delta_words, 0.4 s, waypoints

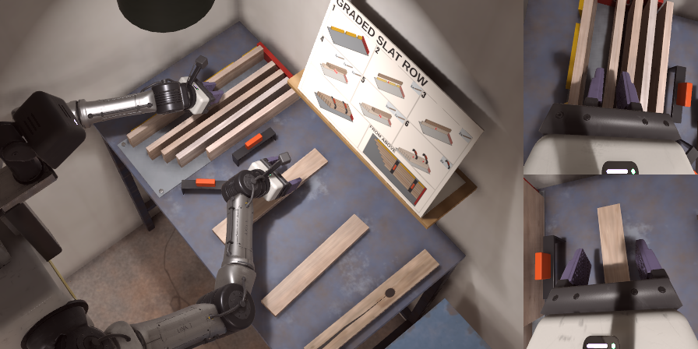R 8 1718 804, 61 61 51, 65 0 -76, 72. L -181 1701 1040, 59 65 48, 63 0 -78, 23. Camera 1800, -3 91 42, 100 3 0

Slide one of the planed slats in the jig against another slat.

R right 0 L near 9 tipaway 0
